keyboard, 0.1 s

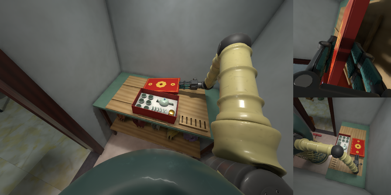R 338 618 753, -92 24 30, 23 97 -8, 33. Base. Head -14 47. Camera 732, 0 73 69, 100 0 0

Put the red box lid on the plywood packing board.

> d1 f4 s1 l1 z7
